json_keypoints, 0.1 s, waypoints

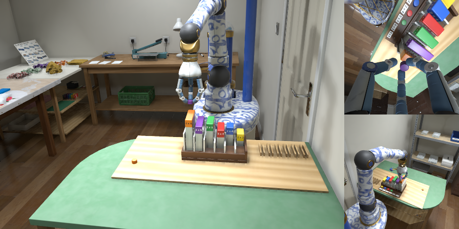R 406 -96 216, 10 -1 -100, 99 9 10, 23, tips 0 -19 146, 17 10 147, -17 9 146. Base. Camera 1473 51 596, -91 -19 -38, -18 98 -5
{"arm": {"points": [394.7, -95.5, 335.5, 385.1, -98.4, 214.0, 427.6, -94.6, 218.1], "thumb": [0.0, -19.3, 146.4], "index": [16.9, 9.7, 146.7], "middle": [-17.1, 9.3, 146.2]}, "base": [0.0, 0.0, 0.000]}

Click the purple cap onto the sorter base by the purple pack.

{"arm": {"points": [362.9, -59.5, 297.0, 353.6, -61.4, 175.7, 393.5, -58.5, 179.3], "thumb": [0.0, -21.0, 147.6], "index": [15.7, 9.8, 146.5], "middle": [-14.6, 9.3, 146.2]}, "base": [0.9, -0.5, 0.000]}
